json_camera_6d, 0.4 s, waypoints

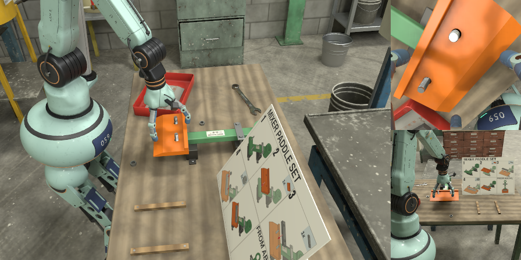R -98 -20 1097, 12 77 63, -99 17 -1, 129, tips 0 -72 146, 60 35 147, -67 39 147. Base. Camera 783, -4 -78 -62
{"arm": {"position": [-0.098, -0.020, 1.097], "rotation": [0.118, 0.621, -0.775, -0.986, 0.169, -0.015], "gripper": 0.129, "thumb": [0.000, -0.072, 0.146], "index": [0.060, 0.035, 0.147], "middle": [-0.067, 0.039, 0.147]}, "base": [0.000, 0.000, 0.000]}

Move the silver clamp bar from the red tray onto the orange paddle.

{"arm": {"position": [-0.104, -0.085, 1.120], "rotation": [0.585, 0.490, -0.646, -0.809, 0.416, -0.416], "gripper": 0.127, "thumb": [0.000, -0.081, 0.147], "index": [0.043, 0.025, 0.147], "middle": [-0.070, 0.041, 0.147]}, "base": [0.000, 0.000, 0.000]}
